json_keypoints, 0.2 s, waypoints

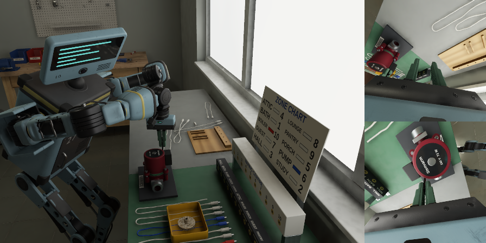R 515 9 160, 0 0 -100, -97 -24 0, 4. L 446 192 199, 32 -15 -94, 42 91 0, 30. Base. Camera 997 -986 737, -33 85 -40, 94 35 -4
{"right": {"points": [514.9, 9.2, 280.3, 526.9, 11.9, 160.3, 503.2, 6.0, 160.3]}, "left": {"points": [407.9, 209.5, 311.7, 456.5, 214.3, 199.2, 435.2, 168.8, 199.3]}, "base": [0.0, 0.0, 0.000]}

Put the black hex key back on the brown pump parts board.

{"right": {"points": [514.8, 9.3, 283.8, 524.9, 11.4, 163.8, 505.2, 6.5, 163.8]}, "left": {"points": [408.1, 209.3, 311.2, 456.7, 214.1, 198.7, 435.4, 168.6, 198.8]}, "base": [-0.1, 0.5, 0.000]}
